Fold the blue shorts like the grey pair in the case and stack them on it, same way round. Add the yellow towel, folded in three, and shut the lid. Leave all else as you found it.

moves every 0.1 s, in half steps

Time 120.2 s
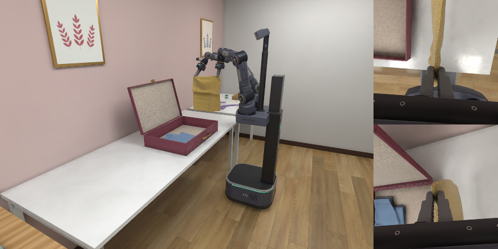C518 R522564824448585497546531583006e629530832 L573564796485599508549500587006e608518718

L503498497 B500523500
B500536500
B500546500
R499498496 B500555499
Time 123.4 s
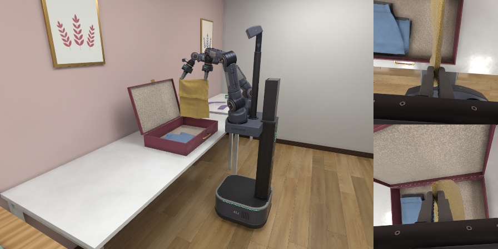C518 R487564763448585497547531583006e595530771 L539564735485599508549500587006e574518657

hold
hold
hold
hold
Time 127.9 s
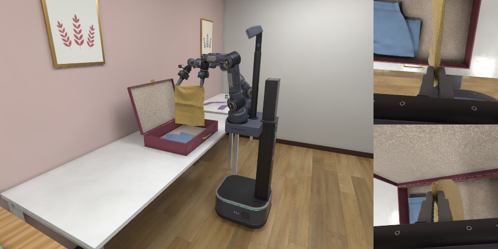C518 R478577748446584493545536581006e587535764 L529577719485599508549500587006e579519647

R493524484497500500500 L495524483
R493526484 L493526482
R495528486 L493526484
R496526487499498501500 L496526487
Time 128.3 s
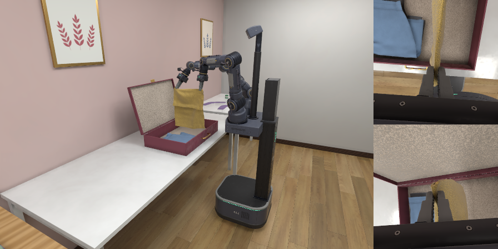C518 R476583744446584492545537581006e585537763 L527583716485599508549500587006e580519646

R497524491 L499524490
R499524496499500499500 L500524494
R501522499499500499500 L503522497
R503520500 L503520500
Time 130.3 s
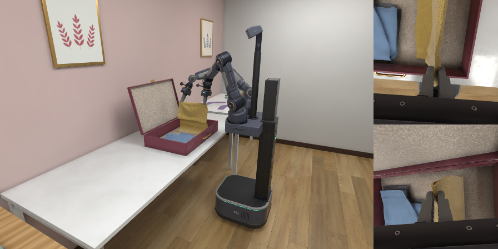C518 R487617764457589484545537581006e586540780 L538617735487599507549500587006e566519667

R525544537499496493500 L525544537
R526546541499496493500 L525546540
R528548543499498493500 L528548543500500497500
R526550544497498491500 L528548543
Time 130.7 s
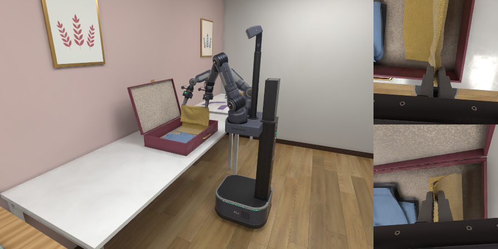C518 R492627772462591482545535582006e586543787 L543628744488599507549500587006e562521679

R525548543496496493500 L528546543500500500500
R525544540497498494500 L525544540
R522534531499498496500 L519534531
R517526523499498496500 L517526523
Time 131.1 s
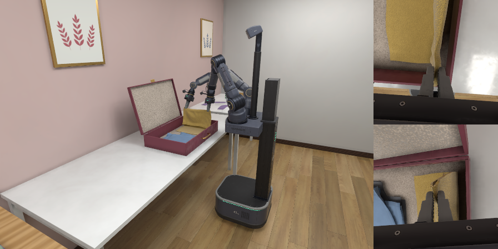C518 R496637781467592479545535582006e585547794 L548637752488599506549501587006e560524693

R508512511 L510512510
L504504501
hold
hold
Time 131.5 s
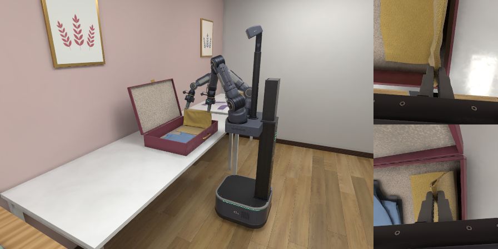C518 R497639783468592479545535582006e585548795 L549639754488599506549500587006e560525695

hold
hold
L501498499
L500498497
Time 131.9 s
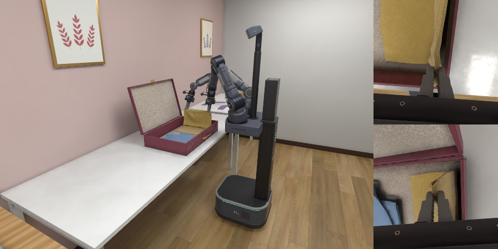C518 R497639783468592479545535582006e585548795 L549639754488599506549500587006e560525695

hold
hold
hold
hold
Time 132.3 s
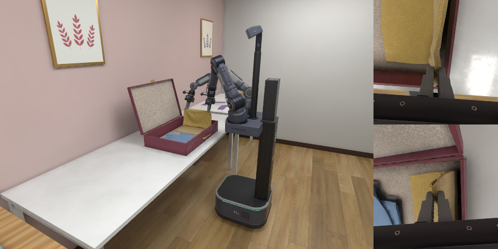C518 R497639783468592479545535582006e585548795 L548639754488599506549500587006e560525695

hold
hold
hold
hold
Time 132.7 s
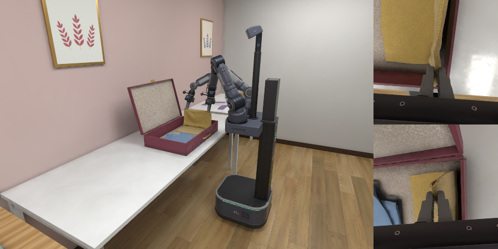C518 R497639783468592479545535582006e585548795 L548639754488599506549500587006e560525695

hold
hold
hold
hold
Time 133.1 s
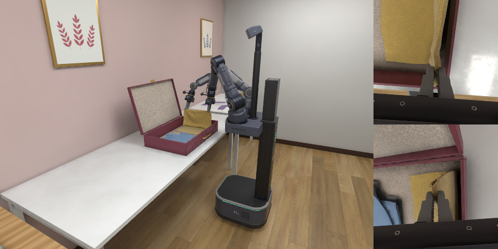C518 R497639783468592479545535582006e585548795 L548639754488599506549500587006e560525695

hold
hold
hold
hold
hold
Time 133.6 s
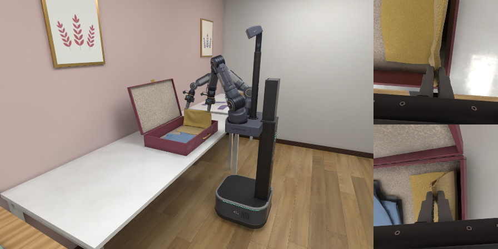C518 R497639783468592479545535582006e585548795 L548639754488599506549500587006e560525695

R500506497 L500504497
R501512496 L500510497
R500514494 L500514494
R499512493 L499514493
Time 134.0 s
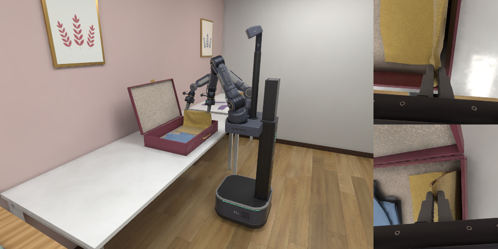C518 R497642782468592479546535582006e584549795 L548641753488599506549500587006e560525696

R493510487501500499500 L495510486
R490508481 L492508480
R488506473500500497500 L488506473
R486506469501500496500 L485508470
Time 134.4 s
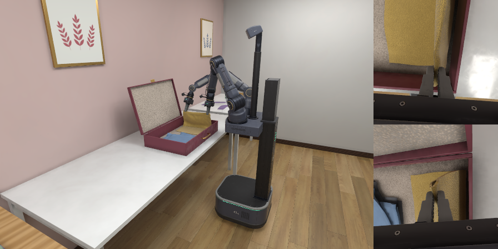C518 R494644778470593479546533582006e581551792 L546643749488599507549500587006e559525695

R484512466503498497500 L483514469
R484522466503498497500 L484522466
R485530470503500497500 L483528469
R483534469503500497500 L484534466
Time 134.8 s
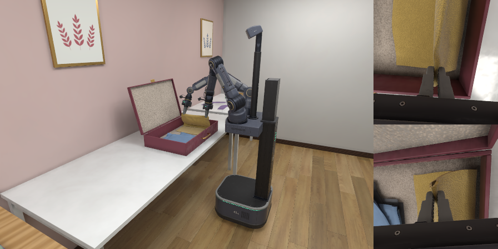C518 R491648772472594481546531583006e576555787 L542648743488599507549500587006e556526693

R484540466503500497500 L484540466
R484542466504500499500 L484542466
R483540469506500497500 L482540467
R483536469 L485538467
